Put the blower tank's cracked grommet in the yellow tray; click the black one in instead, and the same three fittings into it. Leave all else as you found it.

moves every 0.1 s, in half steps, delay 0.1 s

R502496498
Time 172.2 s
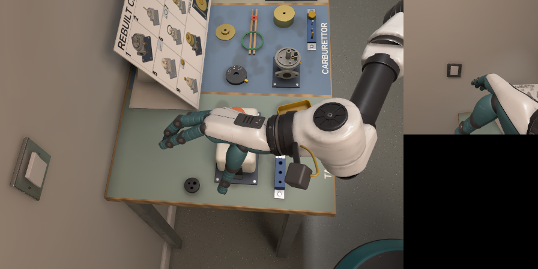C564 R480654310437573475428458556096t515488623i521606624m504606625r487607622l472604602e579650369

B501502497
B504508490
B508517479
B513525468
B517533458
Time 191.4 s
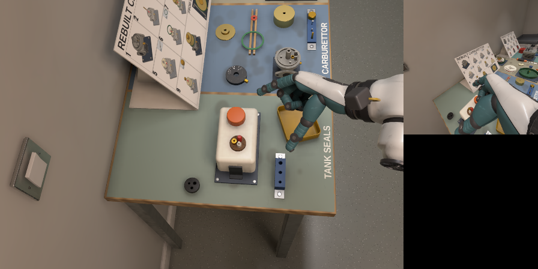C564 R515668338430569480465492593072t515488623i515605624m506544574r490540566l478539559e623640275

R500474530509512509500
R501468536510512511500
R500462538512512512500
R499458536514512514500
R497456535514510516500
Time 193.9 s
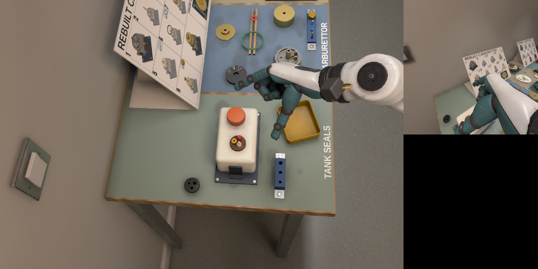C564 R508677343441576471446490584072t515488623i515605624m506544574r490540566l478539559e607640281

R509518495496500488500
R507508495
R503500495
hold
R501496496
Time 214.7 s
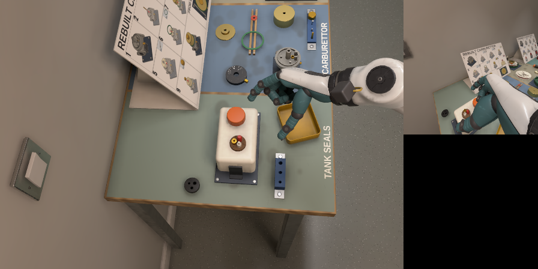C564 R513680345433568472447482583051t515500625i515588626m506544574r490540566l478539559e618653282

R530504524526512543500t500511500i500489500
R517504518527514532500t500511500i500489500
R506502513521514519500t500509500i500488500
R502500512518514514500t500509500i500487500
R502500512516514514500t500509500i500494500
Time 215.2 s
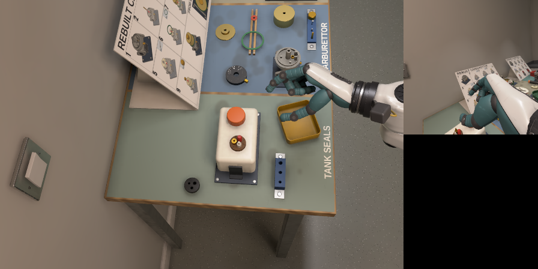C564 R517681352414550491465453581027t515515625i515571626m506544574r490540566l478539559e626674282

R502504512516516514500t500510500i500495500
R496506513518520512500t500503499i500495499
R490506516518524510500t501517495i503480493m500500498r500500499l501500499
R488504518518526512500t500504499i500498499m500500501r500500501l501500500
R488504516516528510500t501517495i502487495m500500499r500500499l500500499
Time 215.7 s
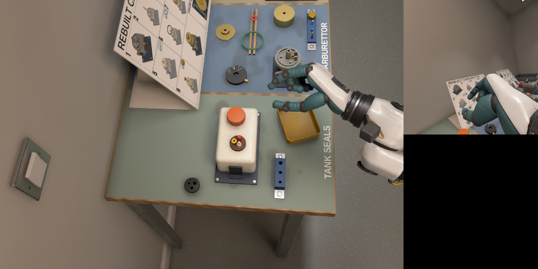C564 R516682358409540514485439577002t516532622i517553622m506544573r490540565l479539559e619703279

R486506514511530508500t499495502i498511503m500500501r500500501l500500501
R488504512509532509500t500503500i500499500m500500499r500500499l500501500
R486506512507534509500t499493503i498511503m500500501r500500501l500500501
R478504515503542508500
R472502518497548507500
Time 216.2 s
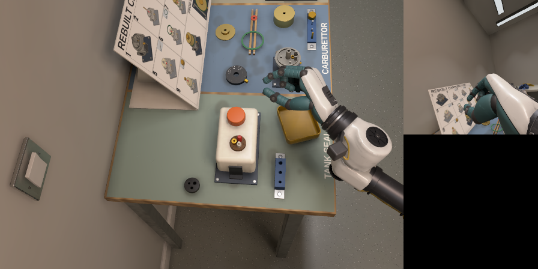C564 R513685363415531542512432572004t515532624i516559624m506544574r490540566l479539559e601721275

R468500515486542500500
R469500513477532491500
R471498508469520484500
R473500506467508481500
R474498504464498475500
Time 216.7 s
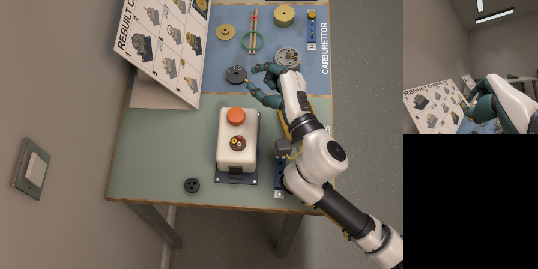C564 R505686368432545558530444577008t515530624i515563625m506544574r490540566l479539560e573724272

R478498501465488471500
R480496499467480466500
R483498494467472464500
R486500490469464464500
R492502485471458466500
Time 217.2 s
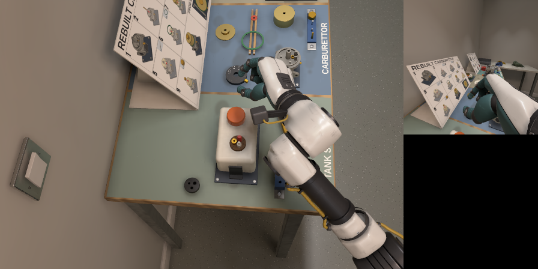C564 R500689367443577529502466594008t515530624i515563625m506544574r490540566l479539560e561709278

R495504480473454470500
R499508476476448475500
R502514471477442481500
R505514467480440487500
R507514467483444492500
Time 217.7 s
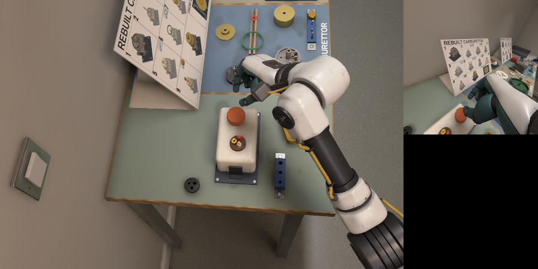C564 R499693360461591482448495585008t515530624i515563625m506544574r490540566l479539560e558691283

R508514469488452498500
R506512471490462503500
R505508477495474505500
R504502487498486502500
hold
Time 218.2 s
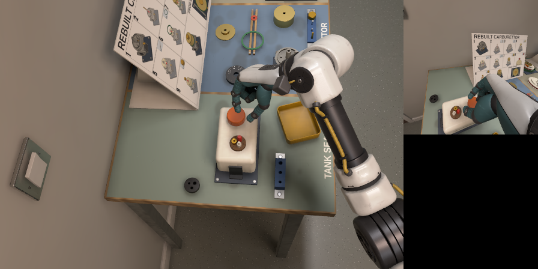C564 R501697354469588465425500566008t515530624i515563625m506544574r490540566l479539560e559684285

hold
R496514488
R491534483
R489552479
R487552480500502500500
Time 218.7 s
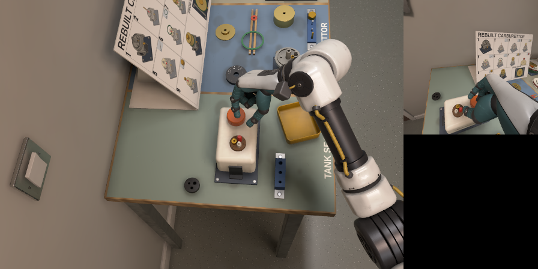C564 R499702352469588465425500566008t515530624i515563625m506544574r490540566l479539560e561691284

R489554481
R494546485
R499534490
R501520494
R499508496
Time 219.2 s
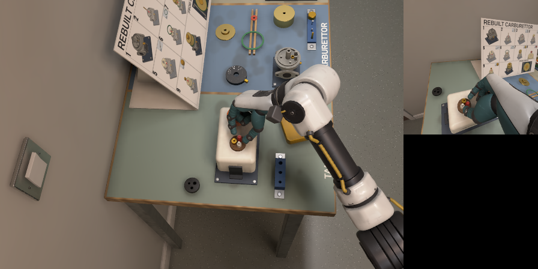C564 R497714349469588465425500566008t515530624i515563625m506544574r490540566l479539560e564701282

hold
hold
hold
Rt500506500i500496501
hold
Rt500506500i501494500
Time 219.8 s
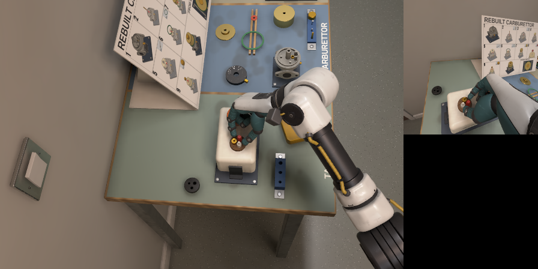C564 R497715349469588465425500566005t515533625i515562626m506544574r490540566l479539560e563701282

Rt500505500i501493500
Rt500501499i500496499
R501496496t501506498i501493497m500500499r500500499l500500499
Rt501511496i502490496m500500497r500500497l501500497
Rt502512496
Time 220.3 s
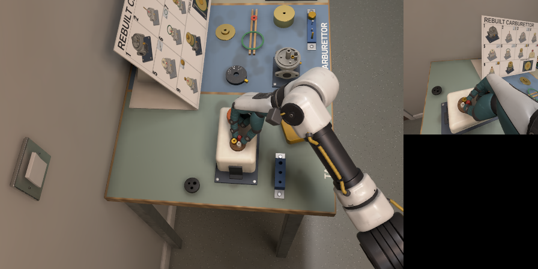C564 R497715349469588465425500566001t515535625i516557626m506544574r490540566l478539559e563701282

Ri502490497m500500497r500500497l501501497
R501494496m500500497r500500497l501500497
R501488496i501489496m500500497r500500497l500500498
R501476496m500500497r500500497l500500498
R505466495
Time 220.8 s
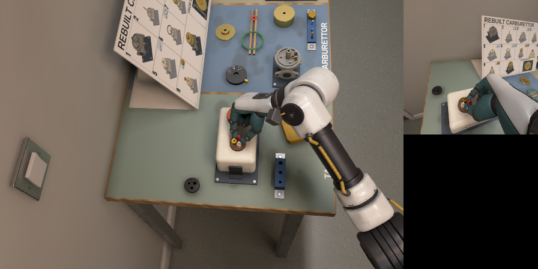C564 R497714349469588465425500566000t515536624i516557626m506544569r491540561l479539555e563700283

R527464480500502500500m500500497r500501497l500501498
R551468464500506500500
R574488453500508500500t502510497m500500497l500501498
R581506446500508500500m500500497r499501499
R573532447498508500500
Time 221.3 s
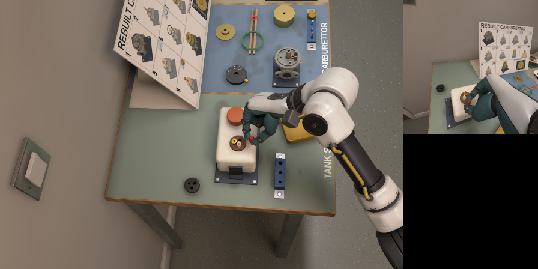C564 R511710341467589467429500570000t515536624i516557626m506544564r490541557l479541552e586707283

R558552455498506500500
R542564466498504500500m500501499r500501499l500501499
R523560478
R509548491
R503526495
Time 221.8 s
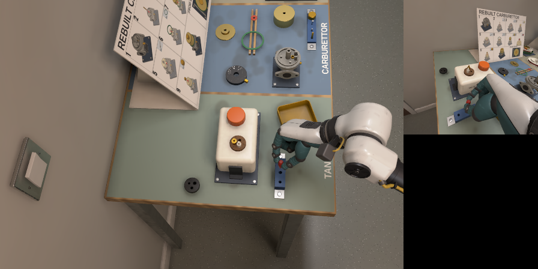C564 R520723334466588468431500573000t515536624i516557626m506545563r490542556l478542551e612705281

hold
hold
hold
hold
R500498498500500502500
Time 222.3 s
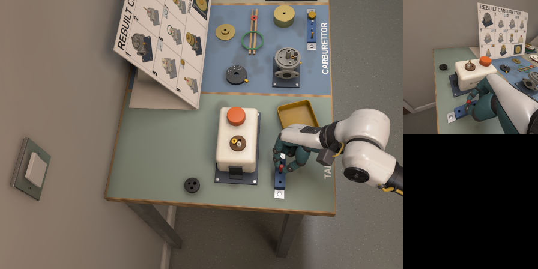C564 R520726334466588468431500573000t515536624i516557626m506545563r490542556l478542551e613705280

R500498498501500504500
R502498498501500504500
R504500497503500508500
R504502497504500512500
R501504496502500512500
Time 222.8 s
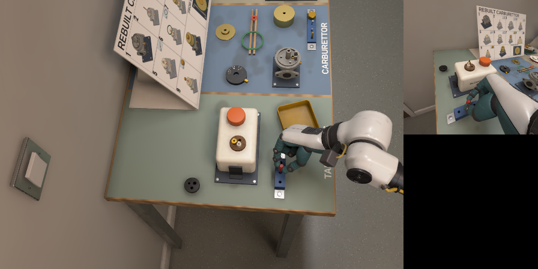C564 R520726334461587469431495573000t515536624i516557626m506545563r490542556l478542551e618701280

R501508496501500508500
R502512498501500504500
R500516498
R500516498
R499514496
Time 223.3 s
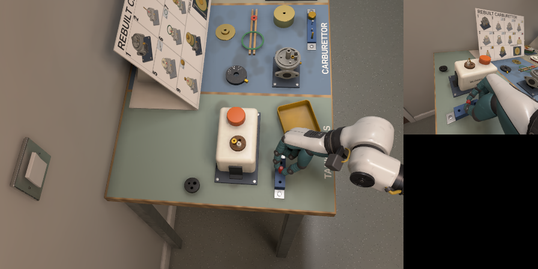C564 R520731334458585469432492573000t515536624i516557626m506545563r490542556l478542551e619701279

R501506496
hold
hold
hold
hold
R500496498
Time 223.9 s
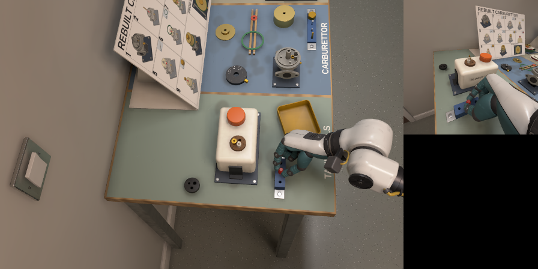C564 R520732334458585469432492573000t515536624i516557626m506545563r490542556l478542551e619702279

hold
R500496498
hold
hold
Rt501505499i501495499r500501500
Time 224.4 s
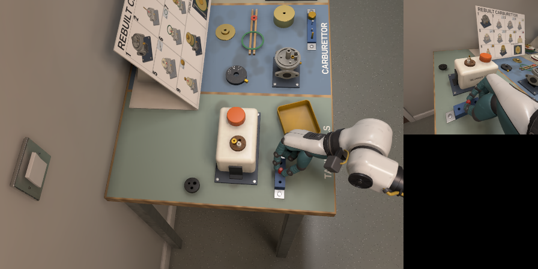C564 R520732334458585469432492573000t515536624i516557626m506545563r490542556l478542551e619702279

Rt499500500i500499500r500500499
Rt500498500i500502500r500499500
Rt500496500i499504500r500499500
Rt500496500i499504500
Ri499504500m500500501r500500501l500500501
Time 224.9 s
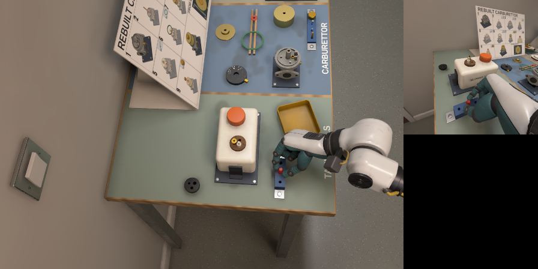C564 R520732334458585469432492573007t515532624i515561626m506545563r490541556l478542551e619702279

Rt500499500m500499505r500498503l501498503
Rm500499504r500499505l501498505
Rm500499507l500499503
Rm500500504r500500503l500499505
R500486498m500501504r500501504
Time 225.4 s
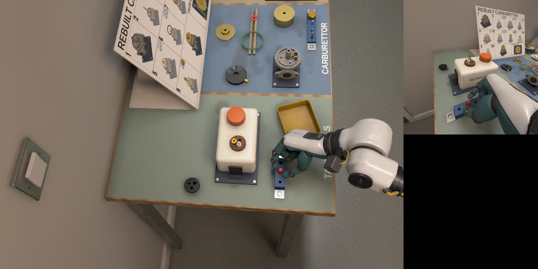C564 R520732334458585469432492573008t515531624i515564626m507544570r490540561l478540556e619702279

R500470498500502502500m500500502l501500504
R492454501499508504500m500500502r500500502
R483444509497518508500m500500502r500500502l500500501
R474444514494528513500
R472456514494534515500m499500502r500500501
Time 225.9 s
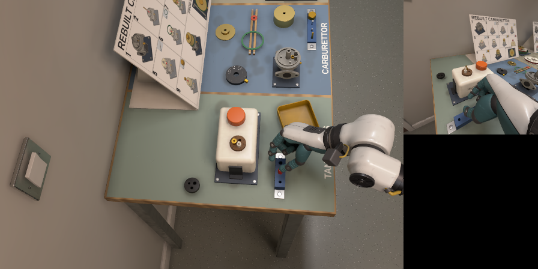C564 R516721337449582473441491580008t515531624i515564626m507544573r490541566l479539560e618701280

R475468512492534515500
R481474509492536515500
R485478506492536515500
R486482504494536515500
R486482504492536515500
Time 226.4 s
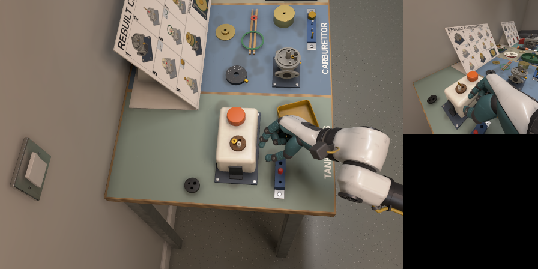C564 R511715340432572487471491595008t515531624i515564626m506544574r490540566l478539560e614709278

R486482504492536517500
R488484502492534517500
R488484502492534515500
R488484502494534515500
R488486500494532513500
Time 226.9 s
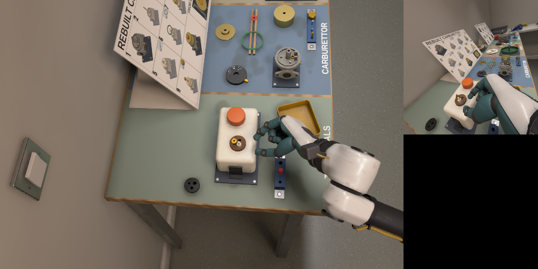C564 R507711342421561505504496600008t515531624i515564626m506544574r490540566l478539560e604721274

R490488499495528511500
R492488499495522509500
R496492499497512507500
hold
R502496498500502500500
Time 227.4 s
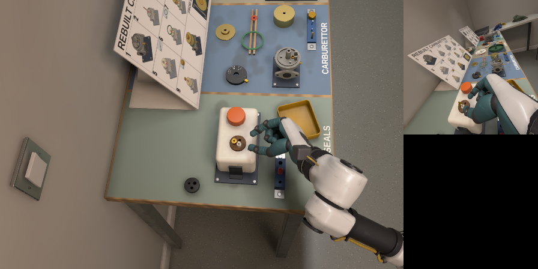C564 R505709343419556516520500598008t515531624i515564626m506544574r490540566l478539560e595727271

hold
hold
R480502503
R462510505502498500500
R460522504
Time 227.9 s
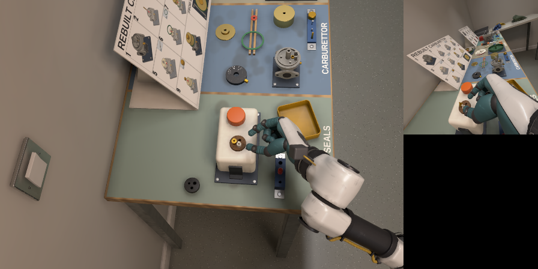C564 R502711344419556516520500598008t515531624i515564626m506544574r490540566l478539560e588730269

R472528502
R488524500
R498518498
R502510498
hold
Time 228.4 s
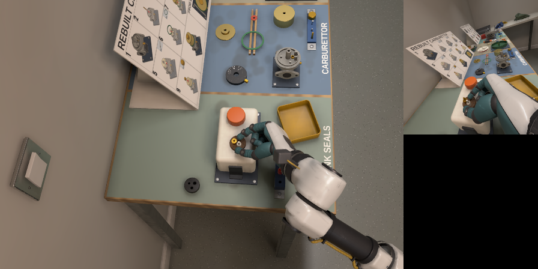C564 R498717345419556516520500598008t515531624i515564626m506544574r490540566l478539560e583733266

Ri500500499
hold
Rt501505500i501494500
Rt500505500i500496500
Rt500505500i500495500
Rt500505500i500494500
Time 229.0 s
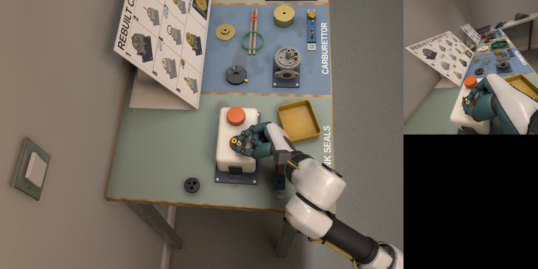C564 R498717345419556516520500598002t515535625i516559626m506544574r490540566l478539560e583733265

Rt500505500
Rt500502499i501497499
Rt500507497i501493497m500499498r500500498l501500498
Rt500506498i501495498m501500497r500500497
Rt500504498i501496498l501500497
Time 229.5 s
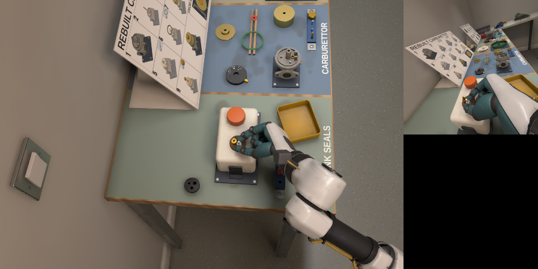C564 R498717345419556516520500598000t515536624i516557626m506544573r490540564l479539558e583733265

Rm500500497r500500497
Rm500500497l500501498
R500492498i500496499m500500497r499501498
R502490498
R502482498
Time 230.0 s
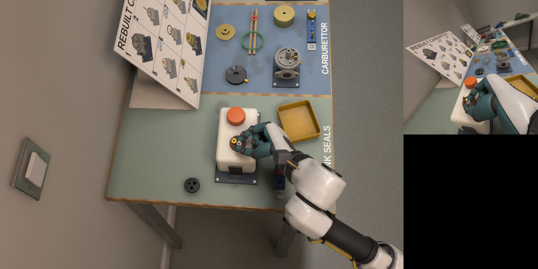C564 R498717345419556516520500598000t515536624i516558625m507544569r490541561l479540556e583733266

R501472496500502500500
R505460491500508500500
R512456484500514500500
R519470475500524500500
R526490470500532500500
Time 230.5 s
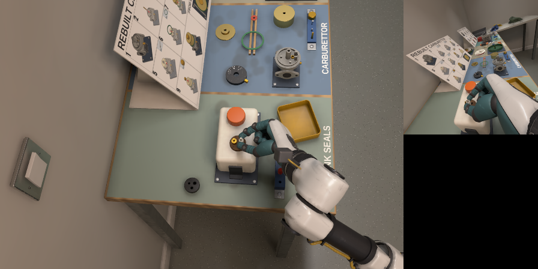C564 R500709343421556524530500596000t515536624i516558625m507544568r490541561l479540555e580732265

R530504467502536500500
R530506467502536500500
R530508467500538500500t501505499i501495498l500500499
R530508467500538500500m500500499r500500499
R530508467500538500500t501506499i501494498m500500498r500501498l500500498
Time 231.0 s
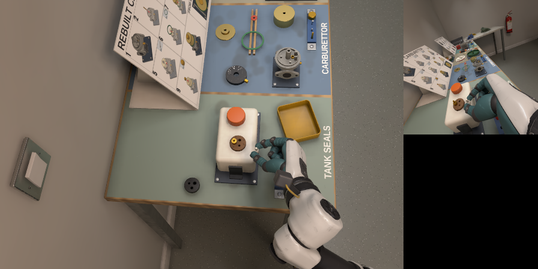C564 R509711336433556549559500581000t515536624i516557625m507544568r490541561l478540555e571740255

R528508468500536500500t501507498r500501498
R528514468500536500500m500500498r500501498l500501498
R528522468500538500500i501493498m500500498
R526534470500536500500
R524546472500532500500
